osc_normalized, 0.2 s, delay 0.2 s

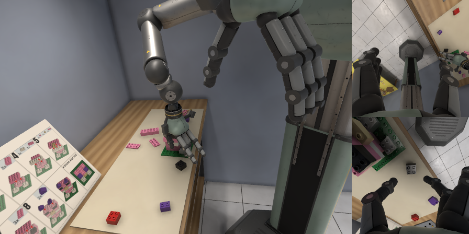R 333 -307 96, -1 -1 -100, -12 99 -1, 58, tips 0 -38 145, 23 102 129, 0 37 147, -23 101 130. L 441 51 453, 0 0 -100, 0 -100 0, 126, tips 0 76 145, 23 -74 147, 0 -74 147, -23 -74 147. Base. Camera 673 204 555, -50 -73 -46, -79 60 -11

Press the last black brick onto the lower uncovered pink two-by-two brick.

[-0.003, 0.003, -0.033, -0.012, -0.003, -0.005, 0.07, 0.000, 0.000, 0.000, 0.000, 0.000, 0.000, 0.000, 0.000, 0.000, 0.000, 0.000, 0.000, -0.002, -0.001, 0.001, 0.000, 0.000, 0.000, -1.00, 0.000, 0.000, 0.000, 0.000, 0.000, 0.000, 0.000, 0.000, 0.000, 0.000, 0.000, 0.000, 0.000, 0.000, 0.000]
